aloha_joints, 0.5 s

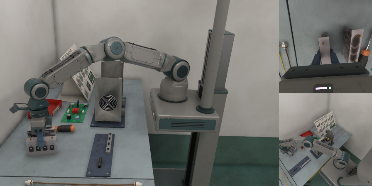R joints -24 66 20 51 -20 65 31, 643 373 59, 0 0 -100, 18 -98 0, 29. Torso joints 504. Base. Camera 320 1250 639, -6 -92 -38, -100 4 6
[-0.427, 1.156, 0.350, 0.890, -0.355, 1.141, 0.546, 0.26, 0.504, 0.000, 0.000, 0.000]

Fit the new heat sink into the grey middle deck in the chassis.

[-0.428, 1.120, 0.352, 0.893, -0.347, 1.173, 0.545, 0.01, 0.505, 0.000, 0.000, 0.000]
